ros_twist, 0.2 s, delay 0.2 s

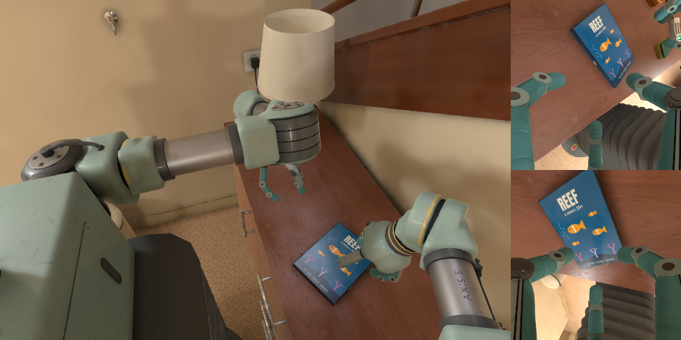R 535 60 132, -12 28 -95, -51 -84 -18, 59, tips 0 -37 146, 32 19 146, -32 19 146. L 463 290 131, 25 -65 -72, 21 -69 70, 81, tips 0 48 147, 42 -24 147, -42 -24 147. Camera 269 -160 717, 15 68 -72, 96 -26 -5

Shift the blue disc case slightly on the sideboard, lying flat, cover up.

right_twist: {linear: {x: 0.037, y: -0.006, z: -0.105}, angular: {x: 0.46, y: -0.33, z: 1.01}}
right_gripper: {position: 0.059}
right_thumb: {thumb_x: 0.000, thumb_y: 0.000, thumb_z: 0.000}
right_index: {index_x: 0.000, index_y: 0.000, index_z: 0.000}
right_middle: {middle_x: 0.000, middle_y: 0.000, middle_z: 0.000}
left_twist: {linear: {x: 0.039, y: -0.098, z: -0.085}, angular: {x: -0.31, y: -0.05, z: 0.11}}
left_gripper: {position: 0.082}
left_thumb: {thumb_x: 0.000, thumb_y: 0.000, thumb_z: 0.000}
left_index: {index_x: 0.000, index_y: 0.000, index_z: 0.000}
left_middle: {middle_x: 0.000, middle_y: 0.000, middle_z: 0.000}
